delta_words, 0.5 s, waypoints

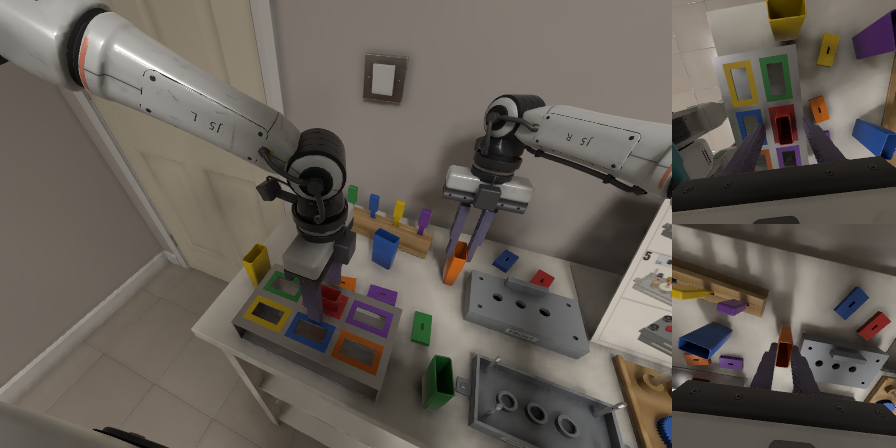R 248 417 360, -6 98 -17, 94 0 -34, 24. L -19 414 260, 1 100 0, 39 -1 92, 67. Base. Camera 500, 0 69 73, 100 0 0

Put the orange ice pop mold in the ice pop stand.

R left 49 up 81 near 41 cw 30 close 3 L left 56 up 33 away 35 cw 1 B500500500
